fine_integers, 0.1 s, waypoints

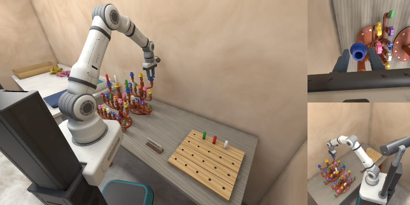R 624 -185 273, 1 0 -100, -89 46 -1, 41. Base. Camera -350 -426 667, 82 20 -53, 19 -98 -8
62385,-18549,27318,-16325,26750,-148,4104,0,0,0

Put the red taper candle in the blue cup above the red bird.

62374,-18547,27369,-16325,26750,-142,4267,87,-1,3
